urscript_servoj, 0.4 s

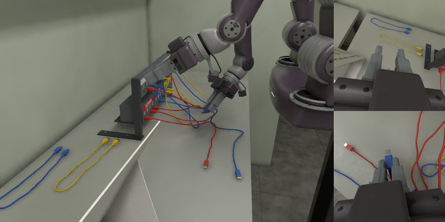R joints -2 9 67 112 -38 -50 -6, 356 -75 137, 50 48 -72, 69 -72 0, 14. L joints 14 0 19 135 -8 -31 4, 475 272 360, 83 13 -54, 14 -99 -1, 28. Torso joints 786. Base. Camera 265 902 563, 24 -88 -41, -97 -26 -1
servoj([-0.0330, 0.1497, 1.1762, 1.9496, -0.6557, -0.8705, -0.1111]) # right
rq_move(218) # right
servoj([0.2361, -0.0050, 0.3280, 2.3550, -0.1405, -0.5442, 0.0616]) # left
rq_move(178) # left
set_torso([0.786])
set_base([0.000, 0.000, 0.0000])

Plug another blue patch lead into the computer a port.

servoj([0.0046, 0.1212, 1.1337, 1.9214, -0.3011, -0.7918, -0.0159]) # right
rq_move(254) # right
servoj([0.2356, -0.0051, 0.3284, 2.3547, -0.1380, -0.5440, 0.0598]) # left
set_base([0.000, 0.000, -0.0001])
